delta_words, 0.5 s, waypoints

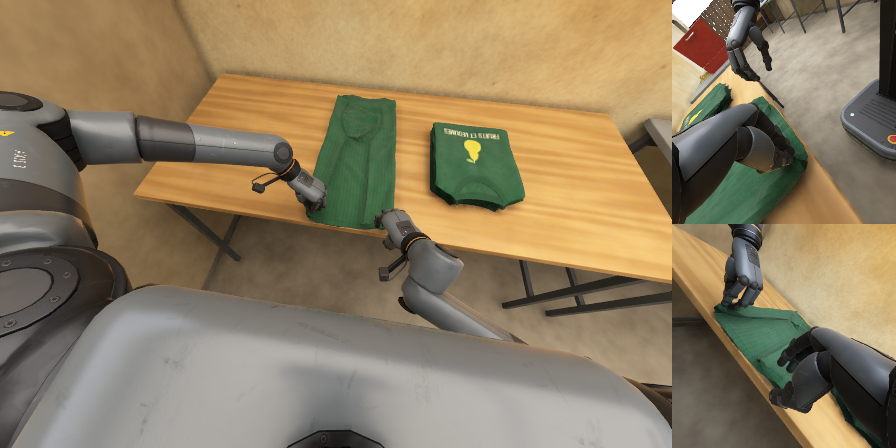R 131 557 267, -7 97 25, -21 -26 94, 35, tips 16 21 123, 26 72 125, 6 73 125, -15 73 121. L -73 590 367, -2 100 1, -95 -3 30, 0, tips 14 -40 124, 23 -47 124, 6 -52 126, -13 -48 121. Base. Head 9 62. Camera 640, 0 88 47, 100 0 0

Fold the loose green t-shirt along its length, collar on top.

R right 1 tipaway 0 close 1t500500500i500500500m500500500r500500500 L right 8 up 12 near 4 cw 2 tipleft 2t509458476i498522488m500515492r500500500 B500500500
